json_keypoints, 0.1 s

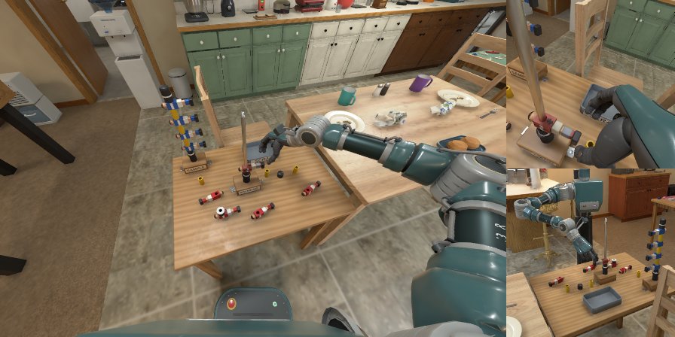R 578 -50 173, -14 39 -91, 94 34 0, 50, tips 14 14 125, 24 79 125, 6 79 126, -10 40 65, -22 41 58. Base. Head 0 51. Camera 129 -4 653, 62 1 -78, 1 -100 0
{"arm": {"points": [594.9, -96.7, 282.3, 545.1, -61.6, 173.2, 610.6, -38.0, 173.1], "thumb": [14.5, 14.1, 124.6], "index": [24.0, 78.6, 125.5], "middle": [6.1, 78.8, 125.6], "ring": [-10.0, 39.7, 65.5], "little": [-22.1, 40.8, 57.7]}, "base": [0.0, 0.0, 0.000], "head": [0.007, 0.894]}

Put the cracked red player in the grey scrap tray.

{"arm": {"points": [579.2, -61.4, 298.5, 530.6, -26.0, 188.8, 597.5, -5.3, 188.3], "thumb": [14.6, 13.4, 124.6], "index": [24.0, 78.2, 125.4], "middle": [6.0, 78.9, 125.5], "ring": [-10.0, 40.5, 66.1], "little": [-21.1, 38.8, 59.5]}, "base": [0.0, -0.1, 0.000], "head": [0.006, 0.894]}
